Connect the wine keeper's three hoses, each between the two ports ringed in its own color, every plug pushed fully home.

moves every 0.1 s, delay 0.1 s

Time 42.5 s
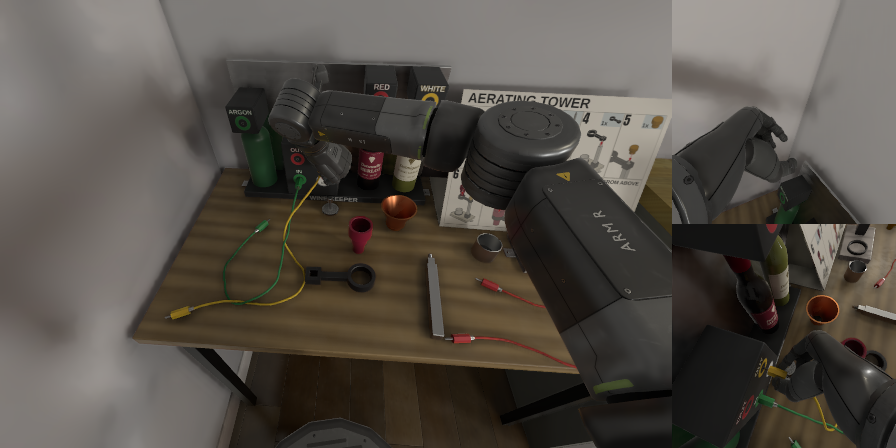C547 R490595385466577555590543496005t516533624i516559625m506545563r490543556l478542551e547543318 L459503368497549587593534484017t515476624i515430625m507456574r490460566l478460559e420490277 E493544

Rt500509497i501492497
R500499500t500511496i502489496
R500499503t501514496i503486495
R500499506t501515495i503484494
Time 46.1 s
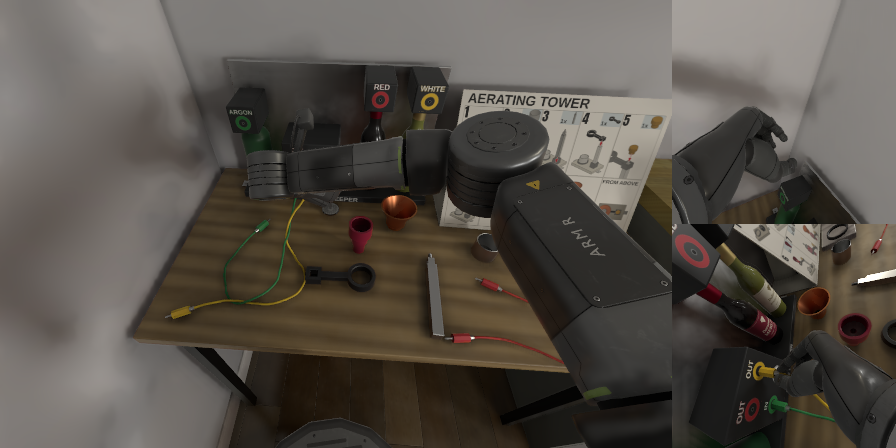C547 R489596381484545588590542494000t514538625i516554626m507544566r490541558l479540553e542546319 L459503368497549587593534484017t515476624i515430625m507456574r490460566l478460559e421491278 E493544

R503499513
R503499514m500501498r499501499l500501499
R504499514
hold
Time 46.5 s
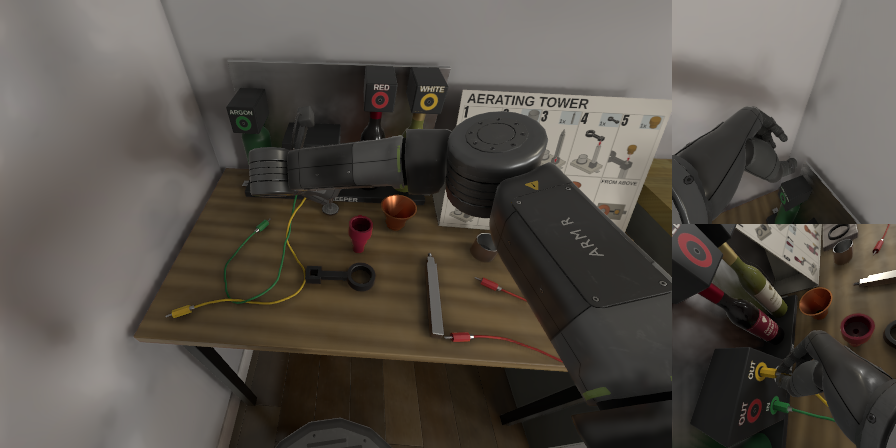C547 R489596384484546588590542494000t511539624i516554626m507545563r490542557l478541551e542547319 L459503368497549587593534484017t515476624i515430625m507456574r490460566l478460559e421491278 E493544

hold
hold
R502500508
R502500505r500501499
R502500503t505514495i503485494m500499503r500500501l500499501
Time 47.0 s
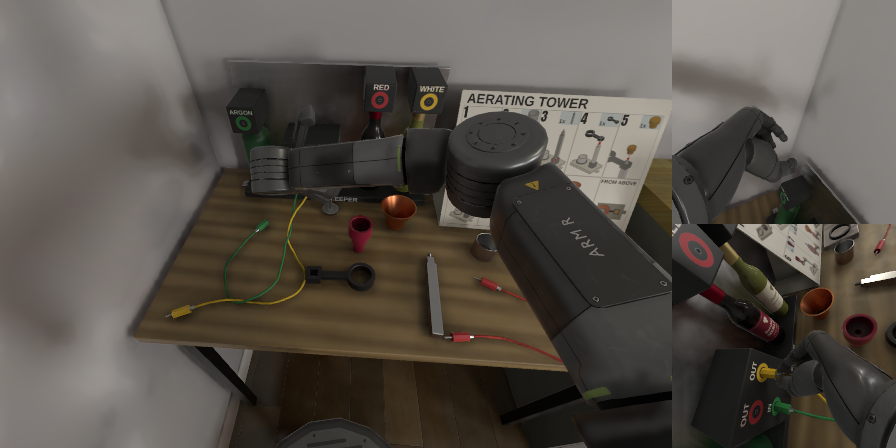C547 R490596384484546588590542494000t511539624i516554626m507545562r490542556l478542551e542547319 L459503368497549587593534484017t515476624i515430625m507456574r490460566l478460559e421491278 E493544

R502499502t504498499i500502499m500498507r500499504l501498505
Rt504487500i499515500m500499507r500499506
Rt503485500i498519500m500499508r500499505l501498507
R501498499t502486500i499516499m500499504
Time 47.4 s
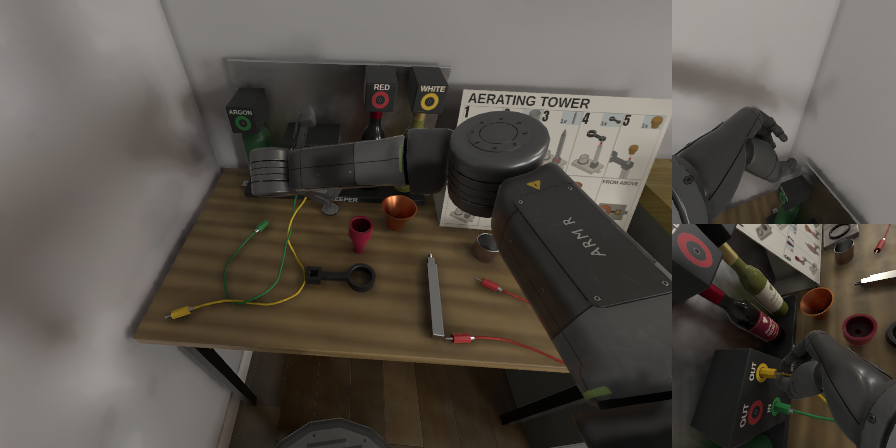C547 R490596383485545588590542494005t515532624i516561626m507543569r490541561l479540556e543546318 L459503368497549587593534484017t515476624i515430625m507456574r490460566l478460559e421491277 E493544

R501497495t500495500i499505499m500499503r500500502l500499502
R501495491i500499499m500501502r500500502l500500501
R502493489i500497500r500500502
R502491484r500500502
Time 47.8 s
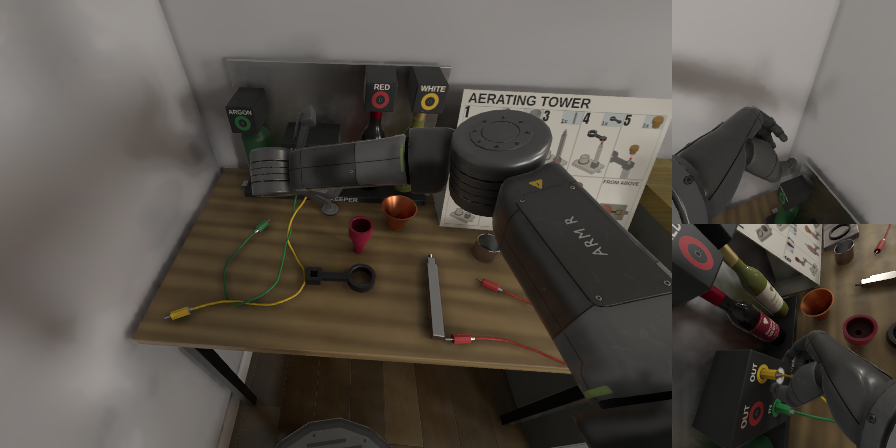C547 R490595381485545588590542494019t515524624i515571625m507543574r490541564l478539559e544545318 L459503368497549587593534484017t515476624i515430625m507456574r490460566l478460559e420490277 E493544

R502489479500499500500
R500485470500496499500
R498482462500491497500r500499501
R496480459501486495500
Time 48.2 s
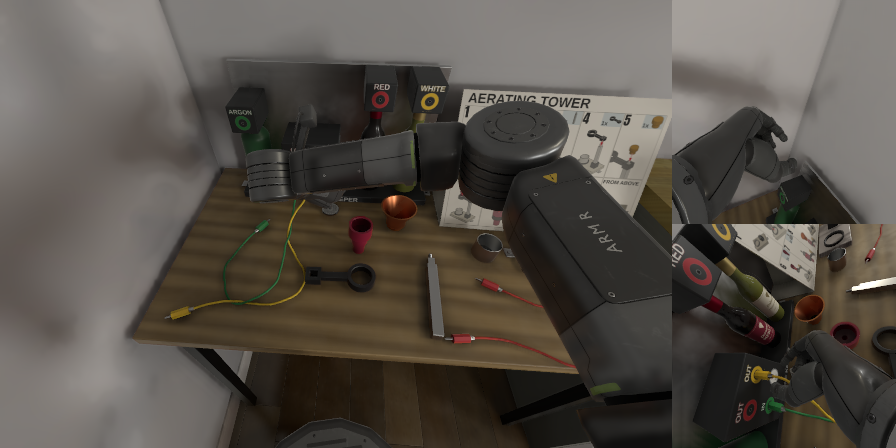C547 R490591372482545587591542497018t515524624i515569625m507544574r490541565l478539559e548541318 L459503368497549587593534484017t515476624i515430625m507456574r490460566l478460559e420490277 E493544

R494481461501483493500
R493482464501481493500
R491483465501481493500
R490483465501480493500
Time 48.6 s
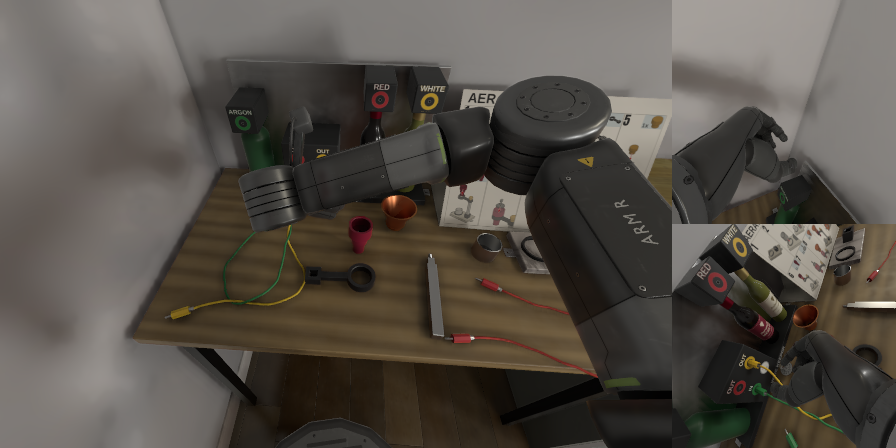C547 R487584358466546582592534519018t515524624i515569625m507544574r490540566l478539559e552534317 L459503368497549587593534484017t515476624i515430625m507456574r490460566l478460559e420490277 E493544

R489484465501481493500
R488484465501480493500
R487484466502480493500
R486485467502480493500
